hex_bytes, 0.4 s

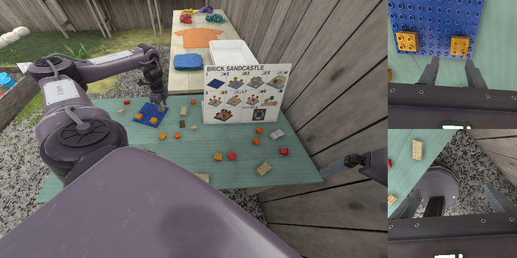R 376 329 55, 0 100 0, 77 0 -63, 110. L -180 540 527, 0 100 0, 32 0 95, 45. Base. Head 39 55. Camera 597, 0 83 56, 100 0 0

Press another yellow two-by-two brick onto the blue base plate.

8008008008008008000003305BA7CD7FA8037AB969800800800800800
